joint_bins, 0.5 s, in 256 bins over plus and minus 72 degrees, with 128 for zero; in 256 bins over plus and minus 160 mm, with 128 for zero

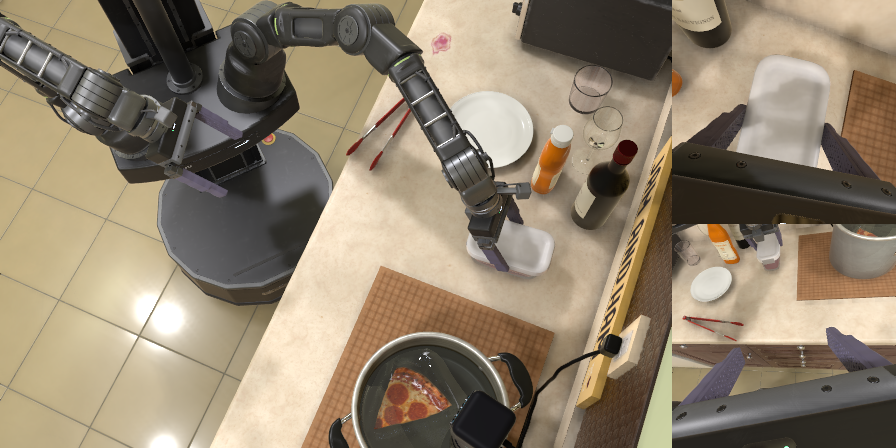R joints -12 -16 20 117 8 51 -30, 397 13 306, 38 55 -74, 82 -58 0, 110. L joints 27 43 25 59 -55 58 49, 703 464 78, 36 27 -89, 70 -72 6, 97. Torso joints 547. Camera 1089 29 1491, -38 9 -92, 42 91 -8

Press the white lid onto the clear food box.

128 128 128 128 128 128 128 255 123 136 126 115 128 138 123 203 128
